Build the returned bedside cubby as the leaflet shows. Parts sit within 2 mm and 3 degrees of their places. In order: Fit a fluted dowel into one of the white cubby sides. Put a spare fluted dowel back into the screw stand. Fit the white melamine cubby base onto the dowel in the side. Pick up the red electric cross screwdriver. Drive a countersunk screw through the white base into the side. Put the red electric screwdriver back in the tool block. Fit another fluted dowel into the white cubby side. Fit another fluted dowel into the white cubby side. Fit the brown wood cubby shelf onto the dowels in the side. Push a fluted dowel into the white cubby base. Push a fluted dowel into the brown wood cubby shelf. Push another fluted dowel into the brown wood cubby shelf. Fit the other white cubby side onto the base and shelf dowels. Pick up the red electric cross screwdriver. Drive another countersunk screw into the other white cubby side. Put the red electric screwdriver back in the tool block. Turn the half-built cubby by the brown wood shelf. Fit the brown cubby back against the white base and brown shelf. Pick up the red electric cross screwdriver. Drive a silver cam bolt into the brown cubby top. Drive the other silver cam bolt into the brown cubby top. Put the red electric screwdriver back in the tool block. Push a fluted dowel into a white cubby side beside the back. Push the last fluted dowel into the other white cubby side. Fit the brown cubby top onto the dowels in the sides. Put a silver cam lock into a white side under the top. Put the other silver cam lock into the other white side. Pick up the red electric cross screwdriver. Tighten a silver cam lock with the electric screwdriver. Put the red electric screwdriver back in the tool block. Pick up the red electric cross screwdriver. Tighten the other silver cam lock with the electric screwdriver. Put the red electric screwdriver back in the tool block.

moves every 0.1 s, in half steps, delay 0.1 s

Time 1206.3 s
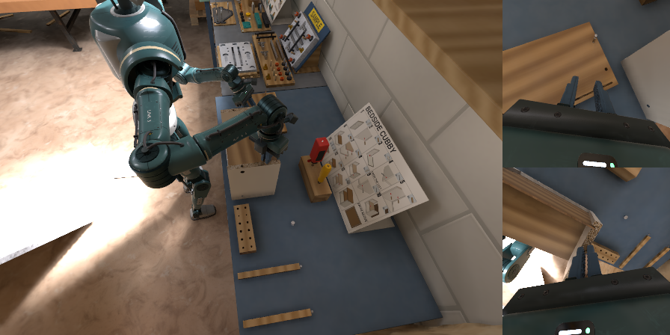C558 R514657357500600499575499434006e449606319 L507703456552582475455500410030e417683504

R500518500e499508498
R500518500
hold
hold
hold
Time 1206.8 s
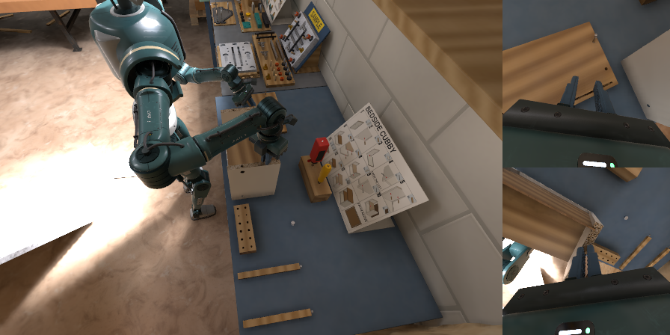C558 R514658357500600500575499434006e449607319 L507703456552582475455500410030e417683504

R500508500
R500504500501500502510
R500500500501500502508
R500494500
R500484500
R502478499
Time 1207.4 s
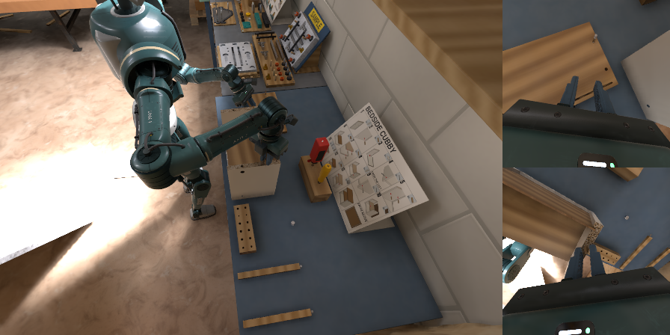C558 R514657357500600500575500434014e450607319 L507703456552582475455500410030e417683504

R507484495
R510494492
R508506493
R504516494
R501524497
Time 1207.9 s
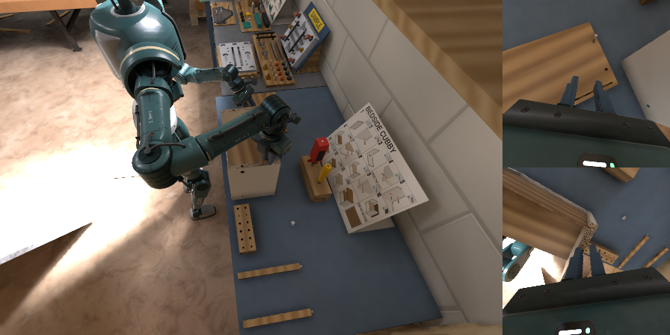C558 R516656355500600500575500434015e451607319 L507703456552582475455500410030e417683504

R501530497
R501542497
R499548498
R499548498
R501548497
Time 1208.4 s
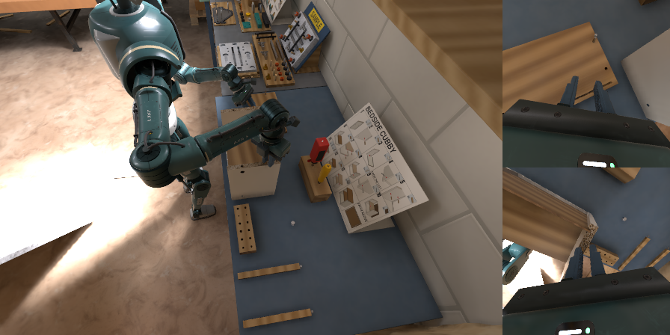C558 R516659356501600501575500434014e450606319 L507703456552582474455500410030e417683504

R501546497
hold
hold
hold
R503532497
R503520497
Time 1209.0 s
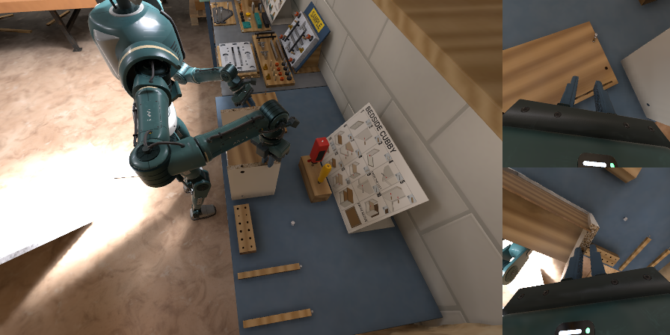C558 R516659356500600501575501434015e450606319 L507703456552582474455500410030e417683504

R503492497
R504460499
R502428499
R500416500
R500426500
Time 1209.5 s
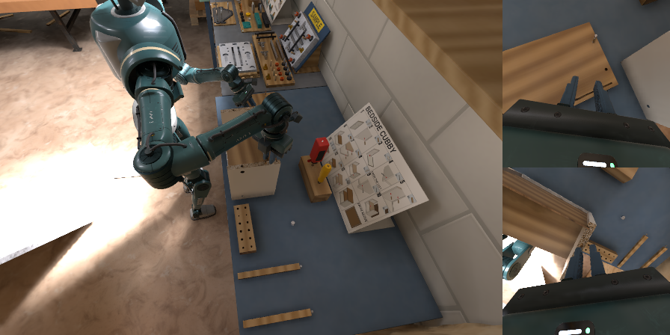C558 R516649355500600500575500434014e452607319 L507703456552582475455500410030e417683504

R503444501
R500470500
R500490500
R500498500
hold
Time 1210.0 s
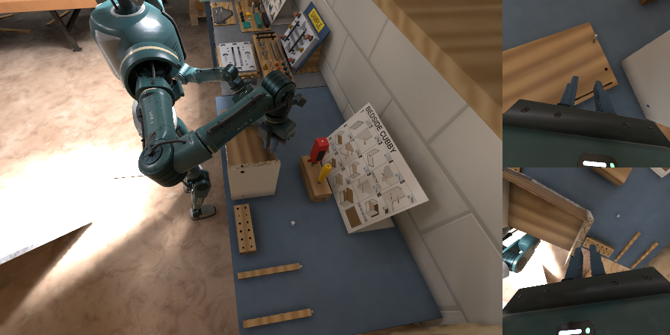C558 R516638355500600500575500434014e454607320 L507703456552582475455500410030e417683504

hold
L503502503501498502540
L509502507500492504540
L522504517502482510540
L533506530502472516535e542484496
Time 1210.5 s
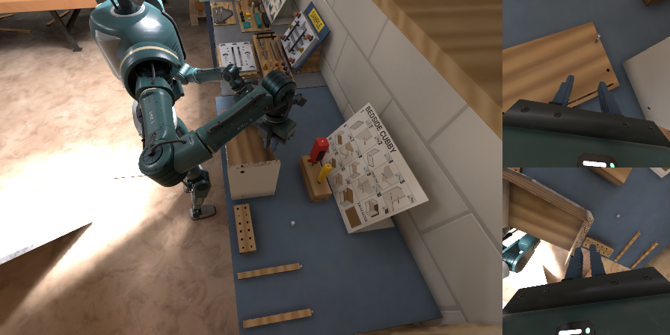C558 R516638355500600500575500434014e454607320 L511704459549585480464499407059e420683503

L542508541504462522500e560474500
L550510551506454526500e566468487
L552508550504452526500
L548508545503454525500
L539506538504462520500
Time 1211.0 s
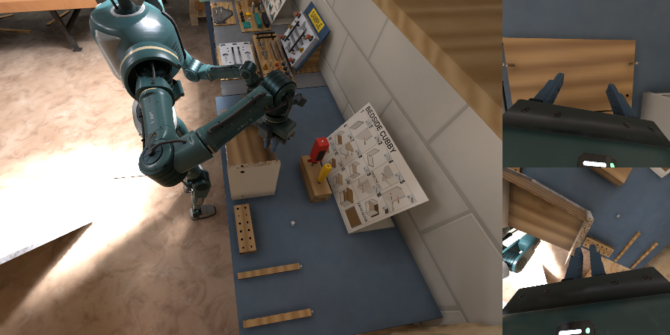C558 R516638355500600500575500434014e454607320 L522706470534594499502498400080e437674499

L526504528504472516500e543468496
L515502516501484508500e529478508
L507500508501494504500e515488511
Le506496509
L500500500500500500500
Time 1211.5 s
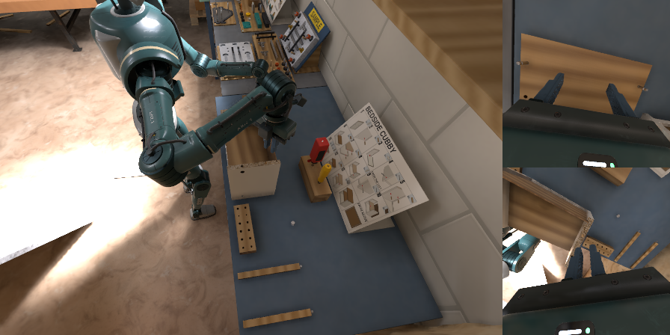C558 R516638355500600500575500434014e454607320 L526707474526597504515500401080e444668499

hold
hold
L499504498
L499512498
L499524498
L499536496
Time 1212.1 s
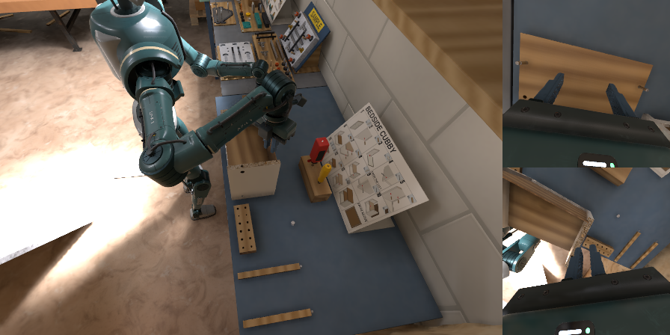C558 R516638355500600500575500434014e454607320 L526709474526597504515500401080e443669499

L497542497
L497544497
L495534498
L488522498
L469516497
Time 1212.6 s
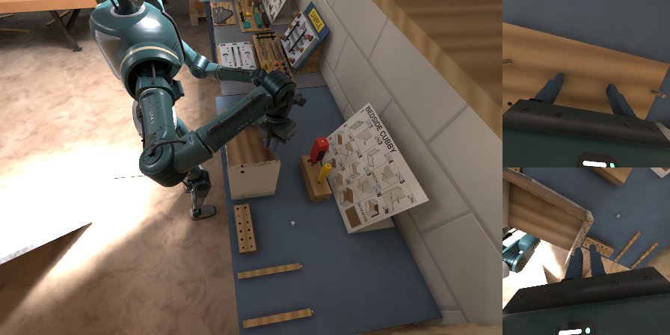C558 R516638355500600500575500434014e454607320 L526717473527596504515500401080e441671498

L447518497
L430518498
L419518498
L414518495500502504500
L412518494
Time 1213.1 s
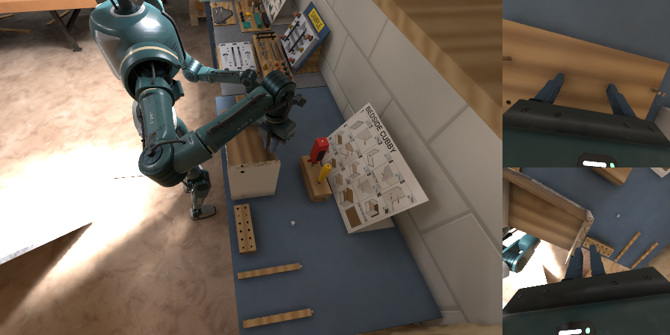C558 R516638355500600500575500434014e454607320 L511717472528596504515499401080e427679501

L414518495
L412518496e435522520
L410518495e438518529
L412520496e439516524
L416520495500502504500e438514518
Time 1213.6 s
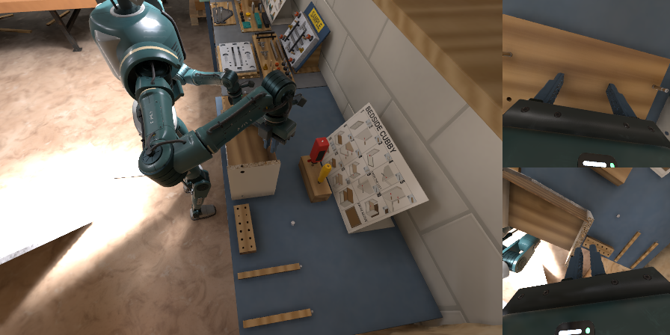C558 R516638355500600500575500434014e454607320 L490717470528596503515499401080e411685506

L421520495e447508523
L436518497e460504524
L452516500500500506500e477502524
L468504500e491500516
L481488501
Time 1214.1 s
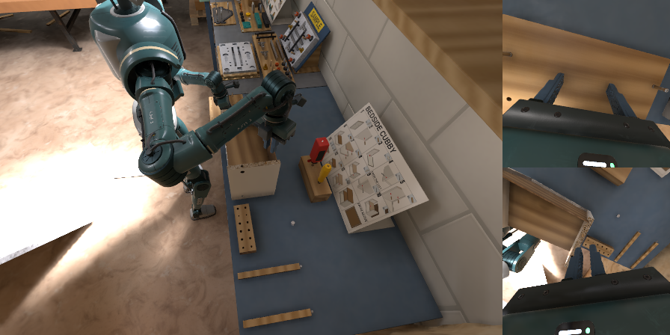C558 R516639355500600500575500434014e454607320 L475717469528596503514499401080e403686511

L494464502
R500500500 L500446500
L500448500
L500460500
L500476500
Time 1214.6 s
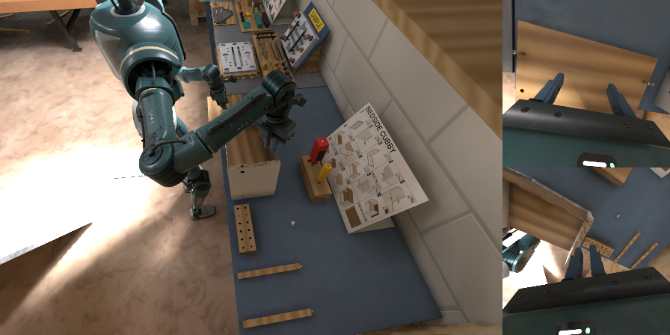C558 R516638355500600500575500434014e454607320 L474706469526596503514499401080e406686509

L500490500
hold
hold
hold
L503496503
L506488510501500497500
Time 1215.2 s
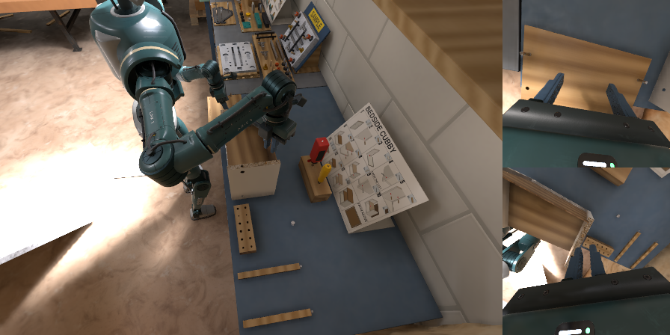C558 R516638355500600500575500434014e454607320 L474704469526597503514500401080e407686509

L515474526503498490500
L524460544503496486500
L534442559504494483500
L538432569504494479500
L542426574506492476500
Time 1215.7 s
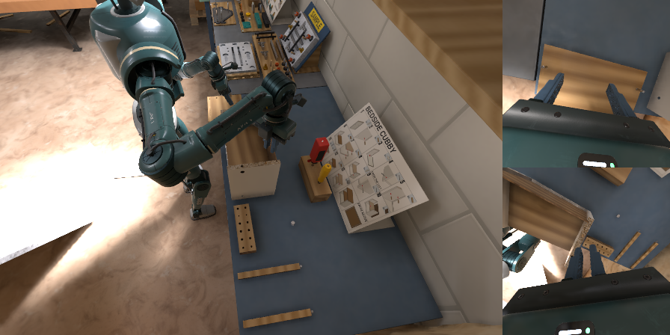C558 R516639355500600500575500434014e454607320 L481692482539592507517501402080e411684516

L543424575506492476500
L543424575506494478500
L541426576506492478500
L541424576506492476500
L543422575507492476500e527474545
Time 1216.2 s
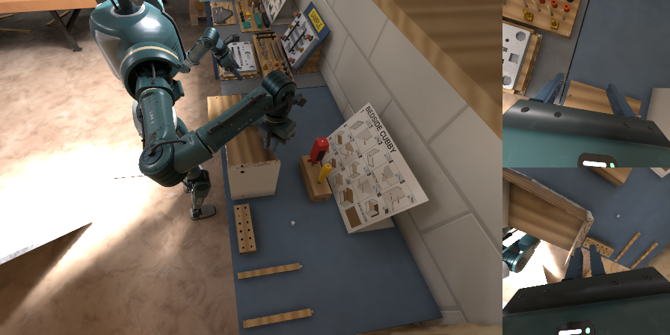C558 R516639355500600500575500434014e454607320 L492671503557581515525501403080e418679526

L543424575507494476500
L542424578506494476500
L541424576506492478500
L540424572506492478500
L535430566504494479500
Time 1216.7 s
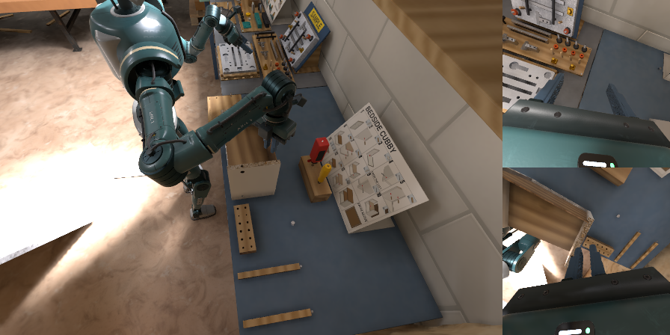C558 R516638355500600500575500434014e454607320 L502652522570568523531501405080e424672537

L529442557503494481500
L521460541503496486500
L514476525503498492500
L506488510
L501496504
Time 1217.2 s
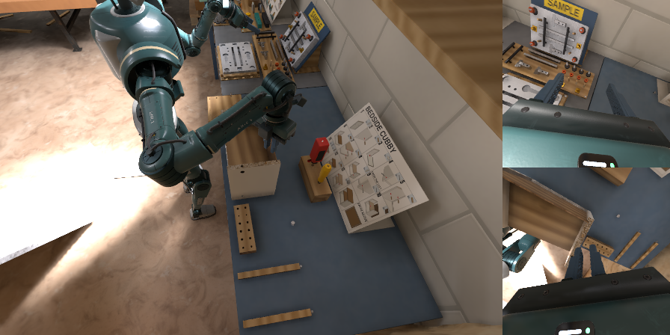C558 R516639355500600500575500434014e454607320 L508640533577558528534500406080e427668541

hold
hold
hold
B495498500
B486495501
B476492502
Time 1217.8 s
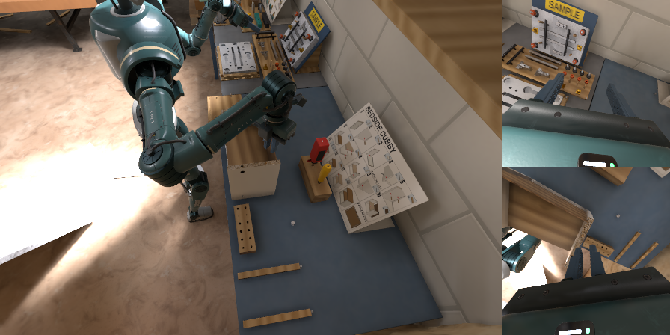C558 R515639354499600500575500434014e452607318 L507641532577558528534500406080e425668539

B467489503
B458487504
B451484505
B446482505
B441480505
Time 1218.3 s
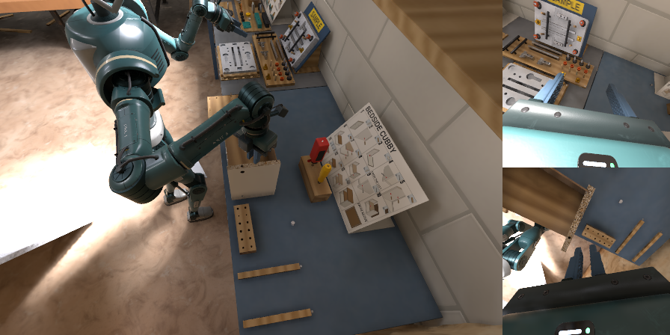C558 R499638342499600500576500435014e435607304 L488640520576558529535500406080e404668524

B438479506
B435479506
B435479506
B437479506
B439480506
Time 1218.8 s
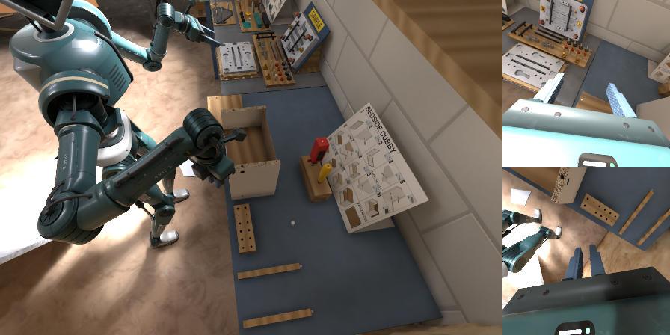C558 R472638322500600500577500436014e409607282 L458640499576558531537500407080e373668501

B444482505
B450483504
B457485504
B464488504
B473491503
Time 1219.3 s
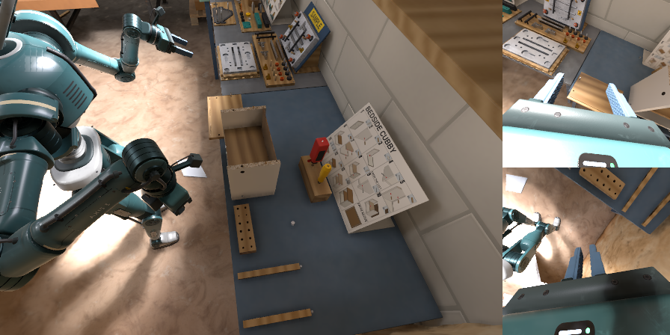C558 R452639305500600500578500438014e390607265 L434640482575558532539500408080e351668484

B482494501
hold
hold
hold
hold
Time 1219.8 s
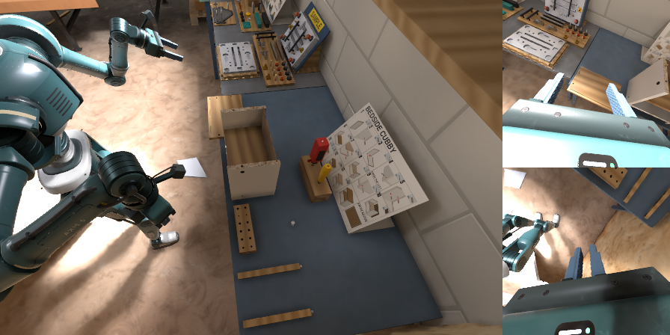C558 R447639301500600500579500438014e387607262 L429640478575558532539500408080e347668481

hold
hold
hold
L502504499497500499470
L503510497492498497500
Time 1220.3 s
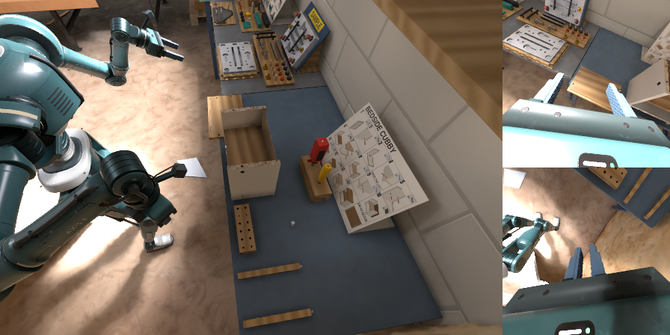C558 R447639301500600500579500438014e387607262 L429640478575558532539500408079e347668481

L505526491483496490500
L508542488473494481500
L509556486464494475500
L512566480457492472500
L513572480451490470500
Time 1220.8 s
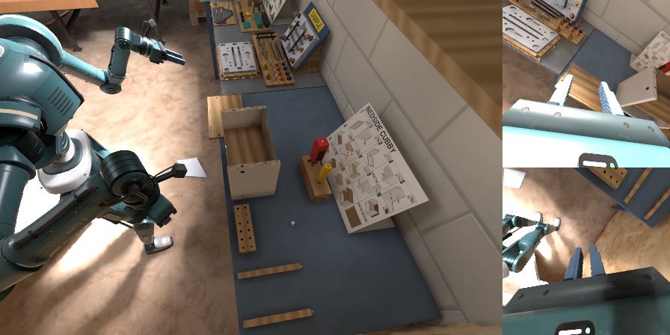C558 R447638301500600500579500438014e387607262 L431653475583551521541468415050e335679470

L513572480451490468500
L512570482451490468500
L512570482453490469500
L512568482453492469500
L512568482451492468500
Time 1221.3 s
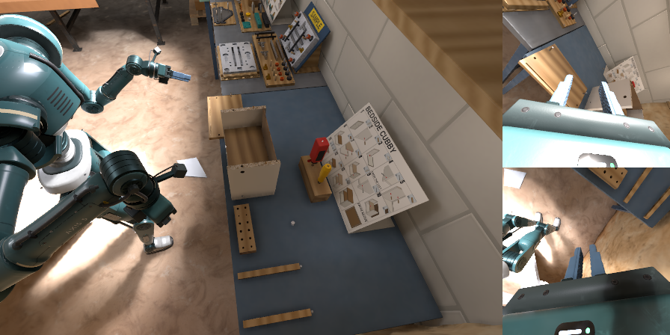C558 R447639301500600500579500438014e387607262 L435672470594532510532423444050e317687450

L513566484451490468500
L513568484453490469500
L511570485453490469500
L510570487456490470500
L508568493464492475500
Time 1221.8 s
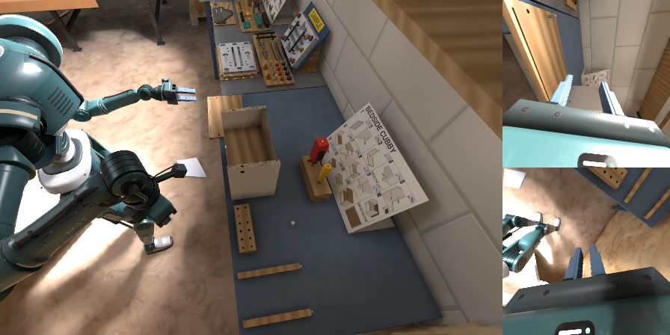C558 R447639301500600500579500438014e387607262 L438691465599507510509401486050e310687446

L505566496474494482500
L500554500484496491500
L500536500492498497500
L500518500
L502506499
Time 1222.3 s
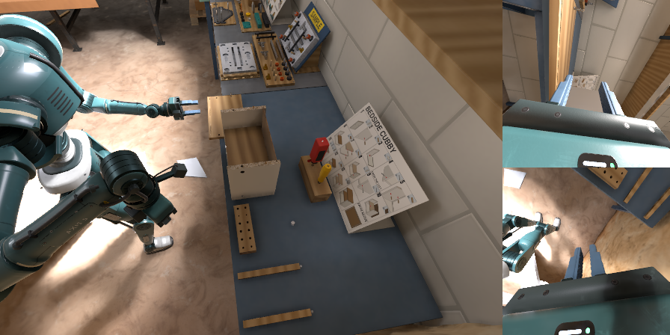C558 R447639301500600500579500438014e387607262 L439703465599500513500400500050e311685456

hold
hold
L500500500
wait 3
L501498502
hold
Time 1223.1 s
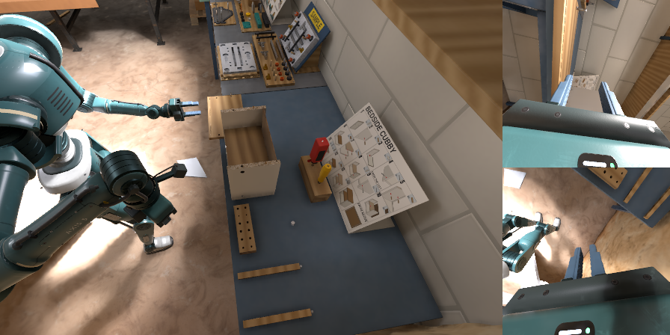C558 R447639301500600500579500438014e387607262 L439703465599500513500400500050e312685456

hold
hold
L503506501
L504516500
L509534501
L514552503499500498500
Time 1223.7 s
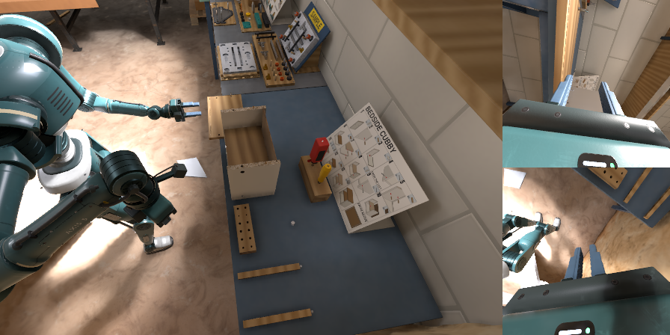C558 R447639301500600500579500438014e387607262 L440709465599500513500400500050e314685458

L519560503
L519558503
L522540502
L527522502498500501500
L538510504
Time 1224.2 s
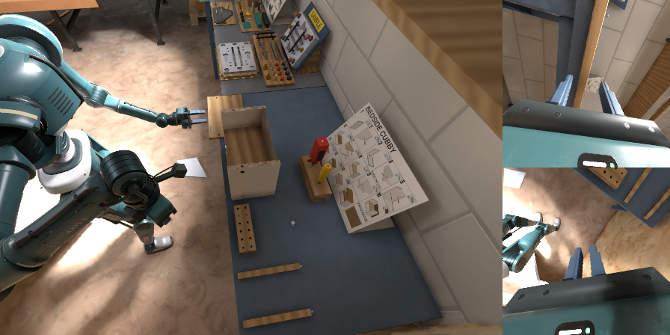C558 R447638301500600500579500438014e387607262 L447720466599499512499400501050e326683462

L543504506
L543500506
L536500503501500502460
L522500502500500500460
L511500500500500500460
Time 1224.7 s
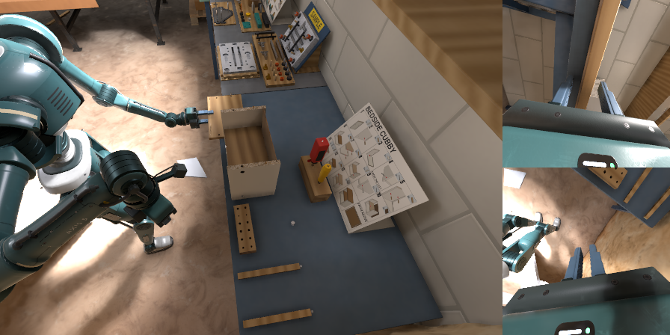C558 R447639301500600500579500438014e387607262 L456720467599499512499400501038e337681462

L503500501500500500462
hold
hold
hold
L500494500
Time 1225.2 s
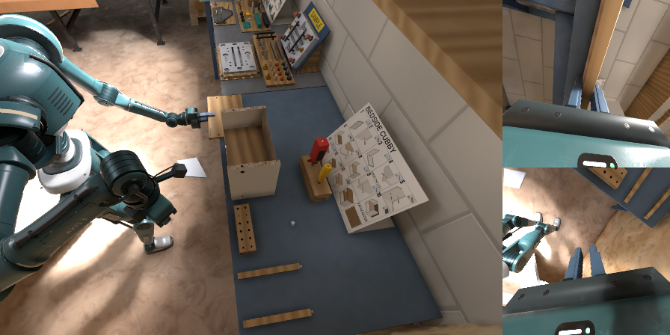C558 R447639301500600500579500438014e387607262 L456720467599500512500400501016e337681462

L497488499
L495474498
L490460497
L488446498
L488442496
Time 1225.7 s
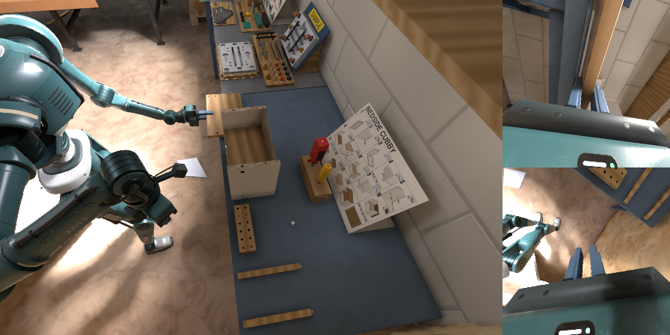C558 R447639301500600500579500438014e387607262 L454712467599502512502400501016e331683461

L490450497
L492462497
L496478500500500496500
L499488498
hold
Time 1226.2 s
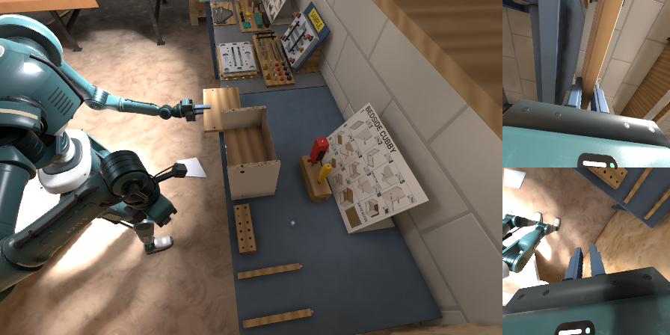C558 R447639301500600500579500438014e387607262 L453706466599501512501400501016e326684459

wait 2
R498500505503500501536 L498492501
R496500517506502504500 L493488503
R491502542513504510500 L484478509
R485504566519504516500 L475468514
R482504589526506522500 L465454520500500496500
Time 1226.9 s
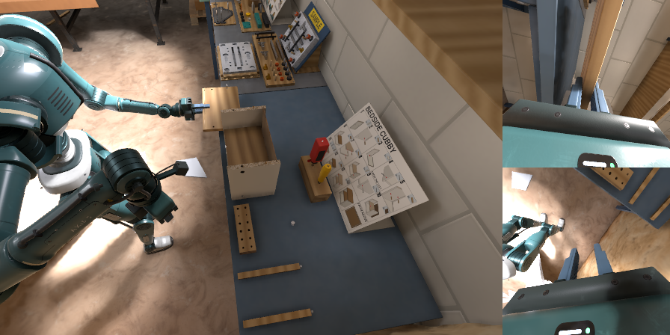C558 R446639307494600507577509437039e391607263 L450704468599502512501400501016e322685459

R478504608533508528500 L456444524
R478504617535510529500 L452438526500504494500
R478502617535510529500 L453436523500508494500
R478500617535510529500 L455438518500516496500
R478500617535510529500 L459440510502524495500
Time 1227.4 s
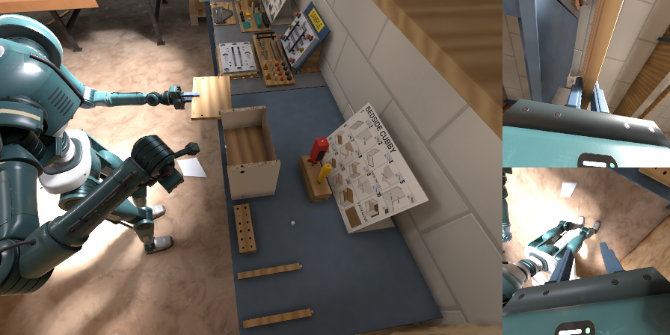C558 R439640340469586539563550441050e402610269 L437688474600502505501400502016e307682467

R478500617535510529500 L462446502501532493500
R479500614535508529500 L465448499500536494500e493374673
R482500612537508528500e534516525 L464452501501538497500e510356649
R483500614537510528500 L462450502501540497500e518356616
R481496615535512529500 L461450505500540496500
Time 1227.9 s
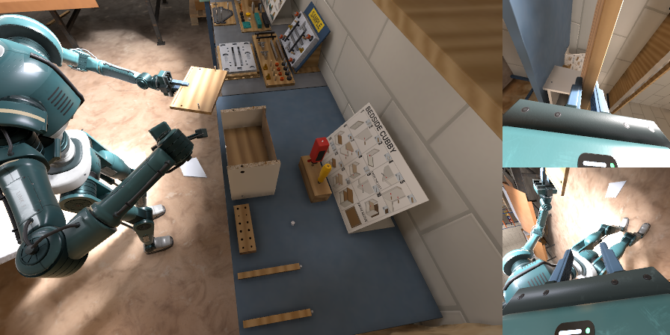C558 R434640368453561564543579456050e412615277 L428677473596500473500400501016e306649506

R480498613535510529500 L461448505499538496500
R483498614537510528500 L461446505499538496500
R483498614537510528500 L460446503498540494500
R482498611534510527500 L460448503498540494500
R483496604531510524500e518582562 L458450502499540496500
